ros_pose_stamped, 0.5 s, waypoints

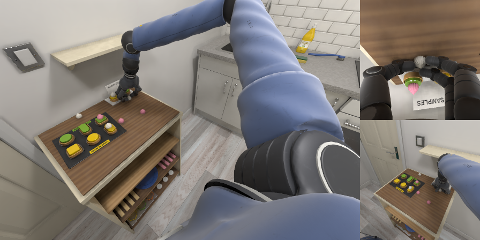R 882 -276 25, 35 14 -93, -7 99 12, 14, tips 0 -22 159, 15 20 161, -15 8 159. Base. Camera 119 -58 563, 54 -45 -71, -64 -77 0
pose: {position: {x: 0.8816, y: -0.2758, z: 0.0249}, orientation: {x: -0.025, y: 0.981, z: 0.067, w: 0.179}}
gripper: {position: 0.0137}
thumb: {thumb_x: 0.0000, thumb_y: -0.0219, thumb_z: 0.1593}
index: {index_x: 0.0152, index_y: 0.0202, index_z: 0.1609}
middle: {middle_x: -0.0152, middle_y: 0.0084, middle_z: 0.1592}
base: {forward: 0.0000, left: 0.0000, turn_left: 0.000}

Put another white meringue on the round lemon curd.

pose: {position: {x: 0.8435, y: -0.2206, z: 0.0772}, orientation: {x: 0.006, y: 0.981, z: 0.062, w: 0.181}}
gripper: {position: 0.0000}
thumb: {thumb_x: 0.0000, thumb_y: -0.0188, thumb_z: 0.1574}
index: {index_x: 0.0152, index_y: 0.0148, index_z: 0.1589}
middle: {middle_x: -0.0152, middle_y: 0.0086, middle_z: 0.1592}
